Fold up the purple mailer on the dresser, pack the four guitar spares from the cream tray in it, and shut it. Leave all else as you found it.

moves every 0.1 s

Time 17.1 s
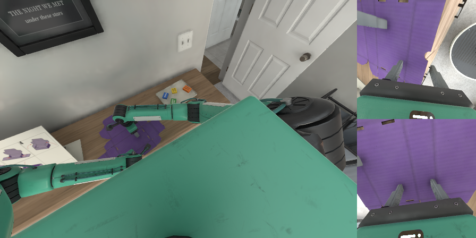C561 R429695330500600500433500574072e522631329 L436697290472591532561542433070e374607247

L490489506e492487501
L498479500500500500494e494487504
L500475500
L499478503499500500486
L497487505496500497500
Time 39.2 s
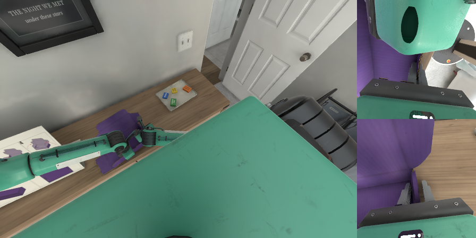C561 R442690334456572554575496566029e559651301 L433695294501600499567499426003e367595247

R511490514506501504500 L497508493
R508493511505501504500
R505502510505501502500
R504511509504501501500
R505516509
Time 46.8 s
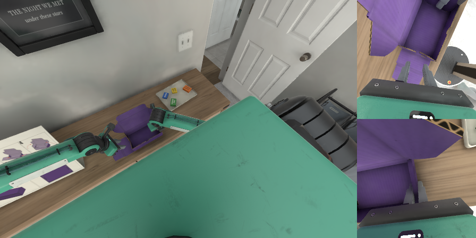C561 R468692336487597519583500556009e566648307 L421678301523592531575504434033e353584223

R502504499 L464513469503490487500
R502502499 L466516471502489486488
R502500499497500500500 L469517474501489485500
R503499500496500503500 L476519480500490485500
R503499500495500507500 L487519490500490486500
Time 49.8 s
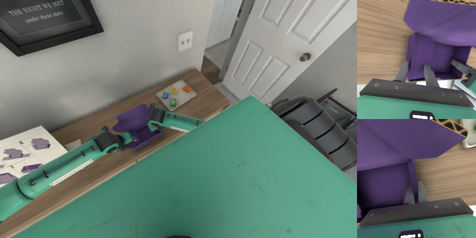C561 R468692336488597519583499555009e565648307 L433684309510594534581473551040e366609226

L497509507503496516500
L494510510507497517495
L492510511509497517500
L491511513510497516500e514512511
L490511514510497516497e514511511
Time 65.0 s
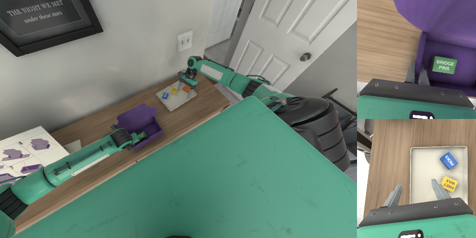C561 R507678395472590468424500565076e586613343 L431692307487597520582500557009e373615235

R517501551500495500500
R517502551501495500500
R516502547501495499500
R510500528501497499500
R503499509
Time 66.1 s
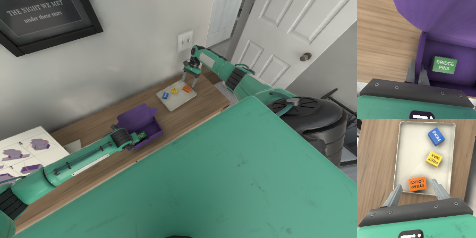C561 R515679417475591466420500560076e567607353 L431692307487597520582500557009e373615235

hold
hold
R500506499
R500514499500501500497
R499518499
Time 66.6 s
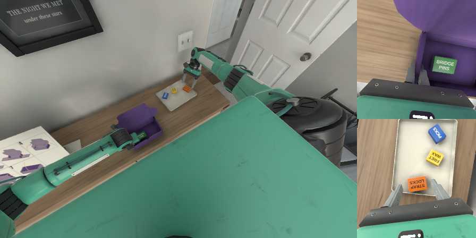C561 R515684417474590466420500560073e565608353 L431692307487597520582500557009e373615235

R499518499501501500497
R500517499
R500516498500501500497
R500509498
R499503498500500499497
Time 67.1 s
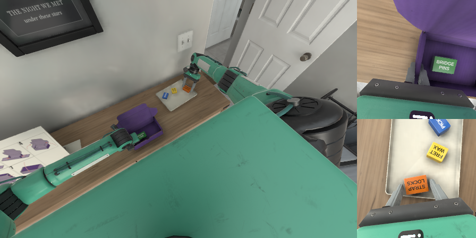C561 R515692417474590466421500561065e559609353 L431692307487597520582500557009e373615235

hold
R499499498501500500497
hold
R501499499500500500497
R500499499
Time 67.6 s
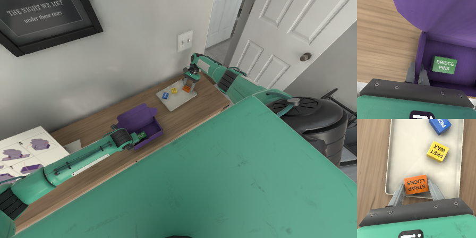C561 R515692417474591466421500561059e558609353 L431692307487597520582500557009e373615235

R499499498500500500497
hold
R500498498500500500497
hold
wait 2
R498478494
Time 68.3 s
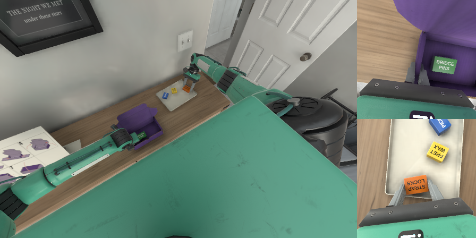C561 R515691417474590466421500561057e558609353 L431692307487597520582500557009e373615235

R495461486
R491466470501503500500
R486482456500505500500e543509482
R483491449499506500500
R481494449499506501500
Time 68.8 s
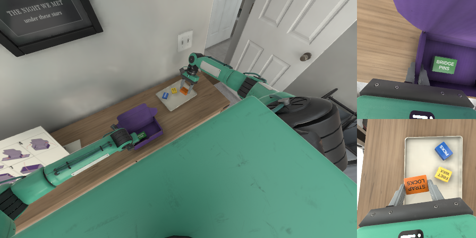C561 R508679399472591469425500567057e581612346 L431692307487597519582500557009e373615235

R481496448499506501500
R482496449499506500500
R482496449500506500500
R481496448500506500500
R483496450499506500500
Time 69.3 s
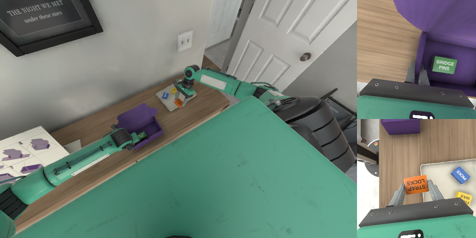C561 R499678372469591473433500575057e593616337 L431692308487597520582500557009e373615235

R482496450499505501500
R480496450499505501500
R479496452500506500500
R473497455500506500500
R466497459499505500500
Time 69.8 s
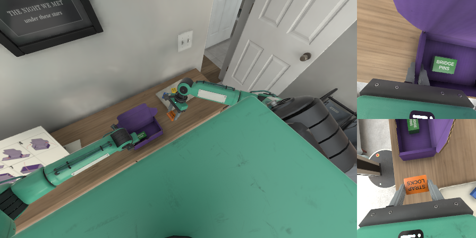C561 R488676347466591476442500581057e595621331 L431692308487597520582500557009e373615235

R460497467
R455498472
R453498476
R453499476
R456504478
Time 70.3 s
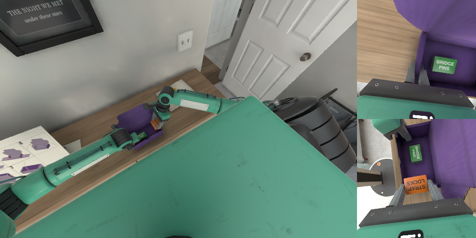C561 R464676333465591476443500582057e577631330 L431692308487597520583500557009e373615235

R460512480
R472530486
R485543493
R496535498
R501521499
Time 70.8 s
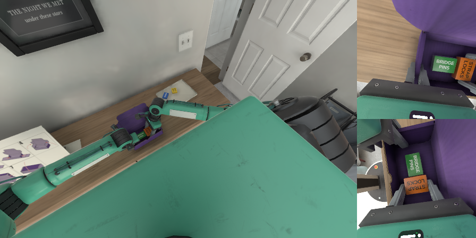C561 R454691328466591476443500582057e565638325 L431692307487597519582500557009e373615235

R501507500
hold
hold
R500499500501500500509
R501495500
R503475500
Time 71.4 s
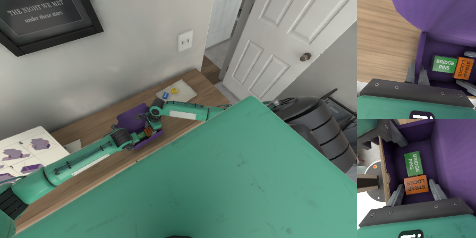C561 R454691328466591476443500582066e565638325 L431692307487597519582500557009e373615235

R508457502
R521459508
R534472515
R544488519499502500500
R549497523499506500500
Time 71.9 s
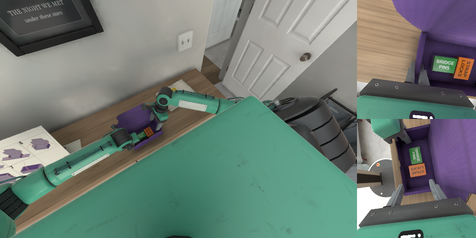C561 R467675334465591477444500583066e578631330 L431692307487597519582500557009e373615235

R550501525500511500500
R546501528500515500503
R535502537500517500500
R520502546500518500500
R503503551500518500500
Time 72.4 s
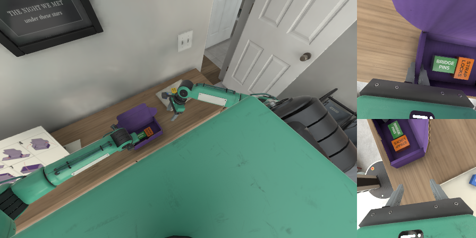C561 R487676353460591487468500595069e596623329 L430692308487597519582500557009e373615235

R491503553500518500500e479508506
R486503553500518500500
R485502553501518500500
R485502552501517499500
R485502553501518499500
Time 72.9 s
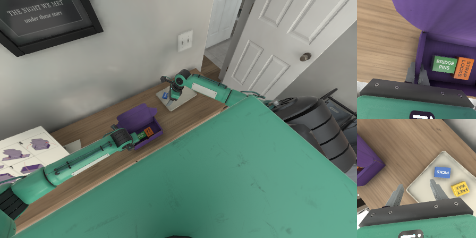C561 R480678382458591500501500600069e583626333 L431692307487597519582500557009e373615235

R485502552501518500500
R486502548500517500500
R491501530500510500500
R496500510501504500500
hold
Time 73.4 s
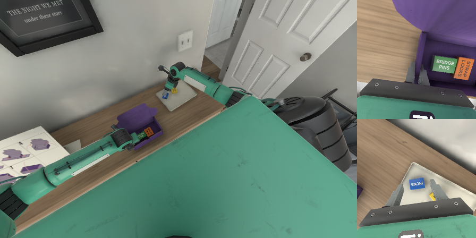C561 R475680401459591509523501597069e571626337 L431692307487597519582500557009e373615235

hold
R499507498
R498515498500500500497
R498518497
R499517498500501500497
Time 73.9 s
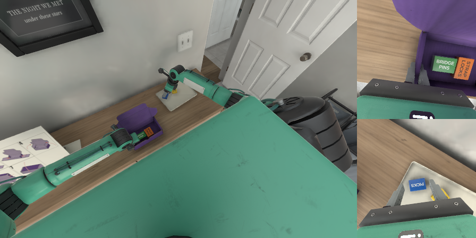C561 R474685401459591510524500597066e569628336 L431692307487597519582500557009e373615235

R500518498
R500516499501500500497
R500510499
R500504499500500500497
hold
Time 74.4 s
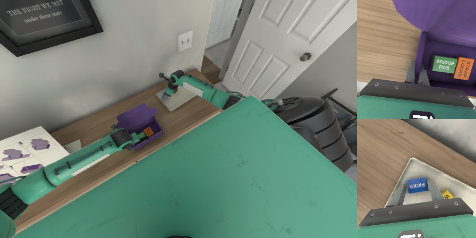C561 R474692400459591510524500597057e567630335 L431692307487597519582500557009e373615235

R500499500500500500497
hold
R500499499500500500497
hold
R500499499500500500497
hold
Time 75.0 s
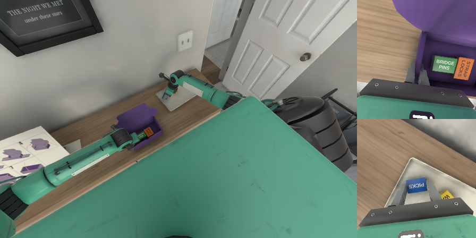C561 R474692401459591510524500597050e567630335 L431692307487597519582500557009e373615235

R500499499501500500497
R500488496
R502469491500499500500
R506464480500494499497
R510475464500488499500
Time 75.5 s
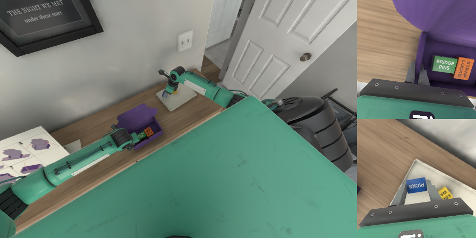C561 R476682397459591509521499598050e573628335 L431692307487597519582500557009e373615235

R513488452499483500500
R513494449499482500500
R513495449500482500500
R514496448500482500500
R514496448499481500500
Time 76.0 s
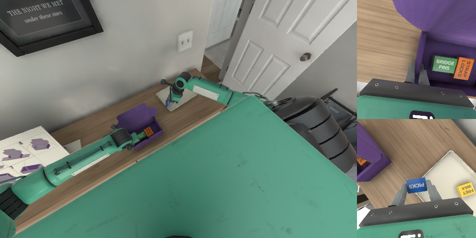C561 R483678371458591496489499599050e589625330 L431692307487597519582500557009e373615235

R513496448499481500500
R507495449499482500500
R498495449500482500500
R484497454500482500500
R469498462499482500500
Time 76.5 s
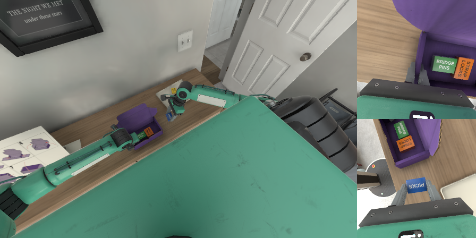C561 R484676345462591482457499590050e594624328 L430692308487597519582500557009e373615235

R458498469499485500500
R454498474500490500500
R454498475500495500500
R454498474
R455499475
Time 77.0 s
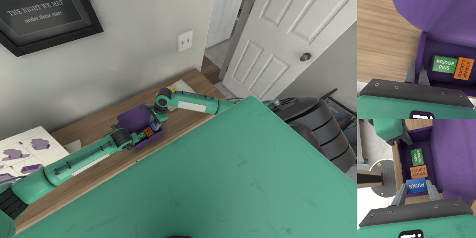C561 R461676330465591476443500582050e572633330 L431692307487597519582500557009e373615235

R455499476
R460509479
R470527485
R483534491
R494526496
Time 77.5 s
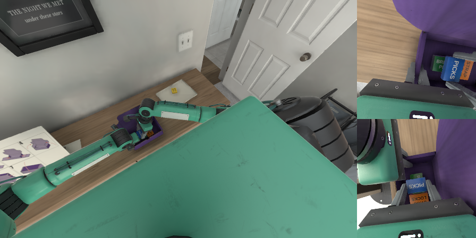C561 R443685321466591476443500582050e555639325 L431692307487597519583500556009e374615235

R500514499
hold
hold
R501501500500500499510
R502497500500500499509
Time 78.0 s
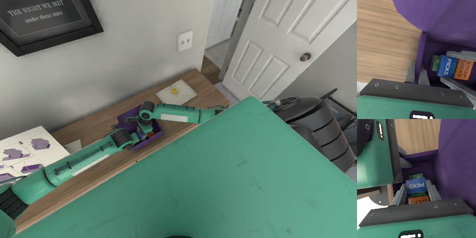C561 R443688320465591476443500582058e554640324 L431692308487597519583500556009e373615235

R506478502500500500500
R513460505e510493509
R527467512
R540484519
R547496524
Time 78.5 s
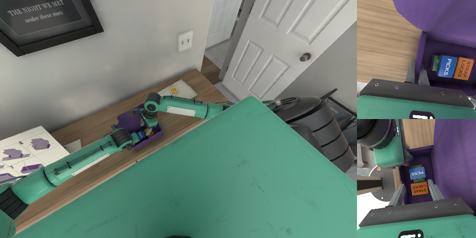C561 R453676326465591476443500582059e565636329 L431692308487597519583500556009e373615235

R548499525
R547500524500502500500
R547501524500504500503
R547501526500505500500
R544500528500505500500
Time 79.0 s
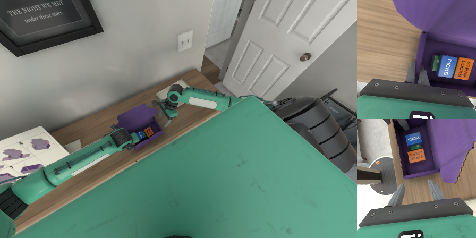C561 R478676340464591478447500585062e589626330 L431692307487597519582500557009e373615235

R536501535500506500500
R526502543500506500500
R514502549500506499500
R505502552500507499500
R501502552500507500500
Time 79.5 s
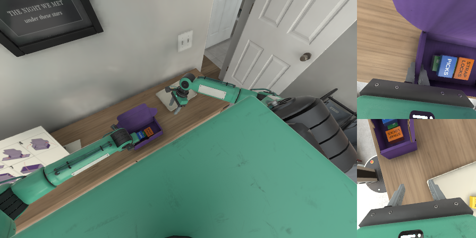C561 R490677364462591481457501590062e594620333 L431692307487597519582500557009e373615235

R500502552501506500500
R499502552501506500500
R500502553501506500500
R500501553501507500500
R500501553501507500500
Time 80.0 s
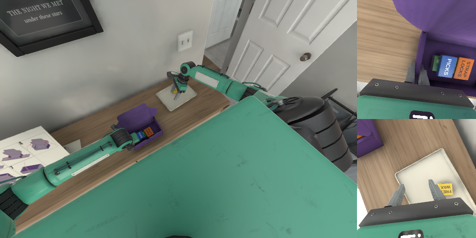C561 R490679393460590486467500595062e583619340 L431692307487597519582500557009e373615235

R499502552500506500500
R500502549500506500500
R500500529501504499500
R500499509
hold
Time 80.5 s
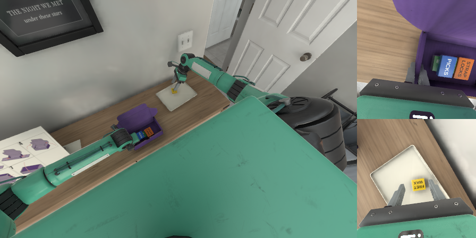C561 R490680412459591489475501597062e570617346 L431692307487597519582500557009e373615235

hold
hold
R500507500
R501514501500499500497
R500518501
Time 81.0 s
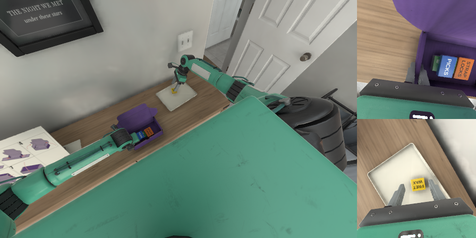C561 R490683412459591489474500597061e569618346 L431692307487597519582500557009e373615235

R500518501500499500497
R500518499501499500497
R500516499501500500497
R500510498500500500497
R500503499500500500497
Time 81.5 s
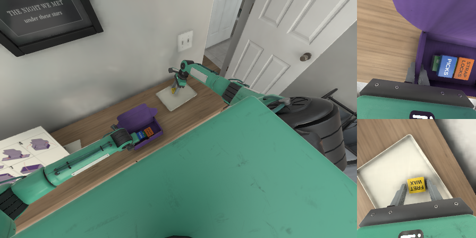C561 R490692413459591489473500596053e565620345 L431692307487597519582500557009e373615235

R500500499500500500497
R500500499500500500497
R500500499500500500497
R500499499501500500497
R499498499501500500497
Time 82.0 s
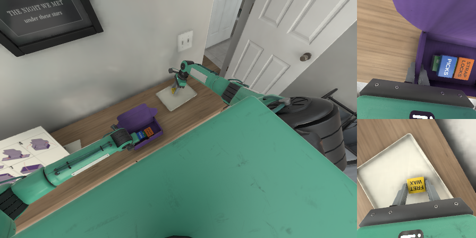C561 R490693413459591489473500596046e565620345 L431692307487597519582500557009e373615235

R500498499500500500497
R500499499500500500497
hold
R500499498500500500497
hold
R500499499500500500497
R499498498
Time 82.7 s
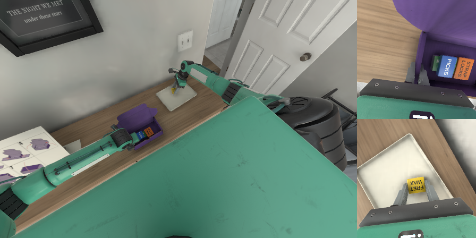C561 R490692413459591489473500596043e565620345 L431692307487597519582500557009e373615235

R499482493
R500463486500499500500
R501465470500496500500
R500481453500493500500
R499491444499492500500
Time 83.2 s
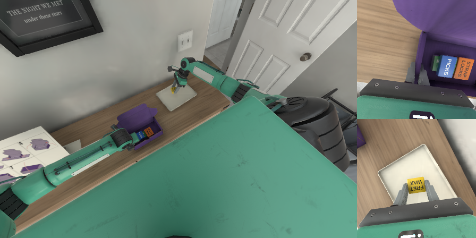C561 R490680401460591487468499595043e577619342 L431692307487597519582500557009e373615235

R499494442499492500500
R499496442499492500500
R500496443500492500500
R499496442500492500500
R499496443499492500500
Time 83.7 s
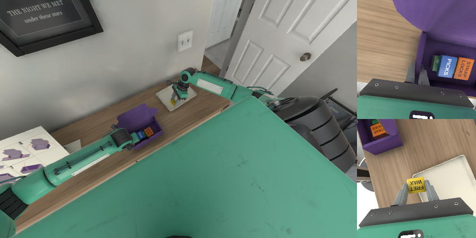C561 R491678371462591482455499589043e591621334 L431692307487597519582500557009e373615235

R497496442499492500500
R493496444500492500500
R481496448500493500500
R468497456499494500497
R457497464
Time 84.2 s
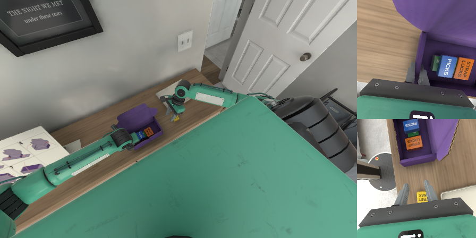C561 R483676344465591477444499583039e591625330 L430692308487597519582500557009e373615235

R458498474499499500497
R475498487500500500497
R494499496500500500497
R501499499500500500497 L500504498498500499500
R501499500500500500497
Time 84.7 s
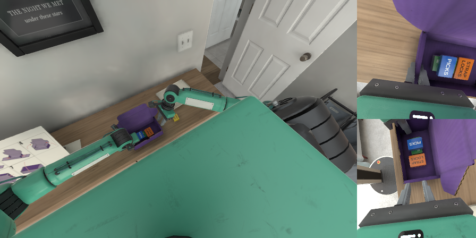C561 R473676337465591476443500582030e582629330 L431692307487597519583500556009e373615235

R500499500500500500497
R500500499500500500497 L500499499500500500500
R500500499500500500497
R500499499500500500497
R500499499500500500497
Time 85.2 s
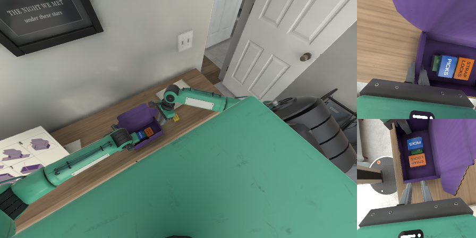C561 R473676337465591476443500582024e583629329 L431692307487597519583500556009e373615235

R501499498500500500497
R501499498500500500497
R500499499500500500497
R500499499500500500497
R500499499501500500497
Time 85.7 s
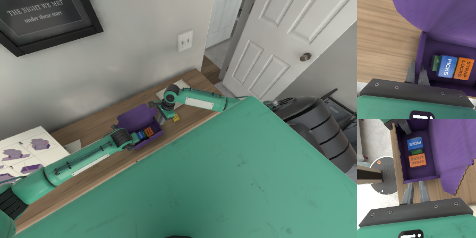C561 R473675337465591476443501582015e582629329 L431692307487597519583500557009e373615235

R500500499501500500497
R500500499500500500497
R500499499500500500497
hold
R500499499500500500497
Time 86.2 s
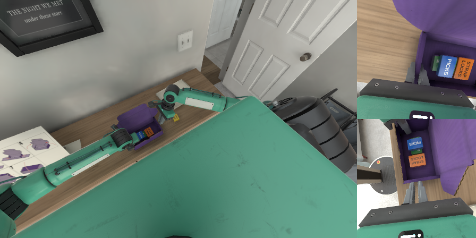C561 R473675337465591476443500582009e582629329 L431692307487597519583500556009e373615235

hold
R508499503500501500540 L500500499
R522500512500503500540 L500502499
R533501519500505500540 L500503499
R537504522500506500526
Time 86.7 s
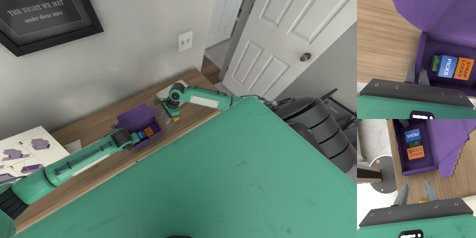C561 R480676342465591477447500585043e590626329 L431692308487597519583500556009e373615235

R535508525500506500500
R531512526500505500500
R524511521500504500500
R512506510
R503501502501501500500 L500503498
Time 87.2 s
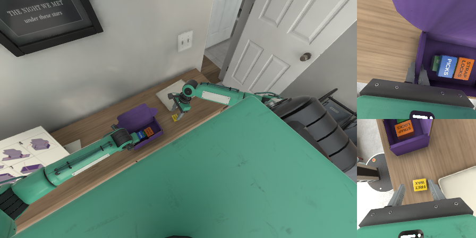C561 R494681353463591480453500589062e600620328 L430692308487597519583500556009e373615235

hold
hold
R499507501500501500503
R499514504500501500497
R499518503500501500500
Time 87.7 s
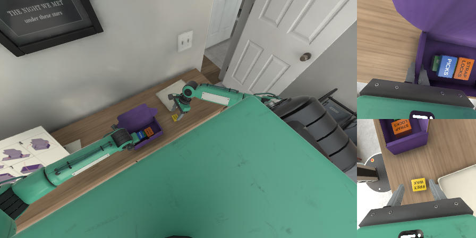C561 R494684354462591481455500589061e599622327 L431692308487597519583500556009e373615235

R500518502
R500518501500501500497
R500517500
R500511499500500500497
R500504499
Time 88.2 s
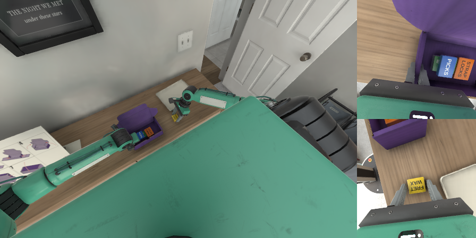C561 R494693355462591481456500590053e597625326 L431692308487597519583500556009e373615235

R500500499501500500497
hold
R500499499500500500497
hold
R499499499500500500497
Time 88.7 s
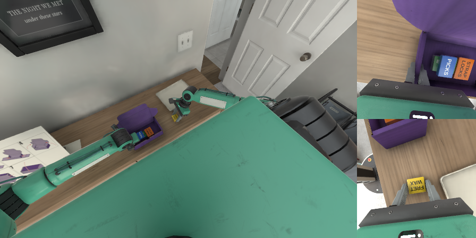C561 R494693355462591481455500590047e597625326 L431692308487597519583500556009e373615235

hold
R500499499500500500497
hold
R500499499500500500497
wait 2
R499478496501499500497
